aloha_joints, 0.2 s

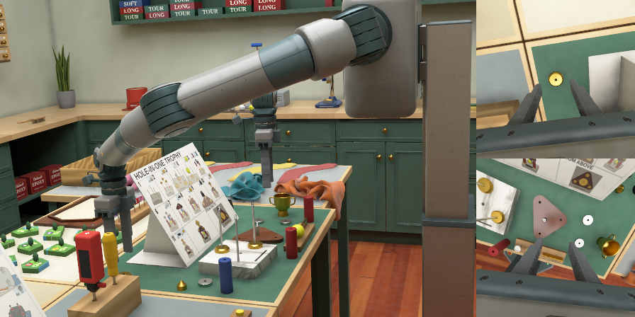R joints 77 33 -108 131 -115 79 -89, 403 -121 172, 0 0 -100, 18 -98 0, 56. L joints 72 31 -101 67 83 -66 39, 695 273 73, 0 0 -100, 1 -100 0, 62. Torso joints 868. Base. Camera -126 1547 642, 34 -91 -22, -94 -34 -6
[1.253, 0.550, -1.758, 1.166, 1.443, -1.145, 0.677, 0.49, 1.352, 0.574, -1.883, 2.280, -2.002, 1.380, -1.545, 0.44, 0.868, 0.000, 0.000, 0.000]

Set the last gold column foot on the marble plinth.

[1.248, 0.550, -1.759, 1.166, 1.436, -1.137, 0.679, 0.49, 1.345, 0.576, -1.888, 2.276, -2.014, 1.379, -1.545, 0.44, 0.868, 0.000, 0.000, 0.000]
